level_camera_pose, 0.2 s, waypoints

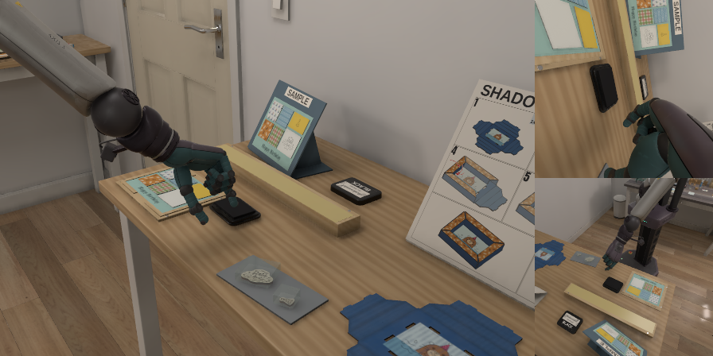R -93 466 870, 44 83 -35, 58 4 82, 44, tips 15 7 124, 15 87 126, 6 44 74, -10 40 66, -22 39 60. Base. Camera 533, -1 43 90, 100 2 0
R477616467544583465558504582044t500500500i500500500m500500500r500500500l500500500 B500500500

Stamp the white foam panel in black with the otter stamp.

R484617452555577467549502587043l500501499
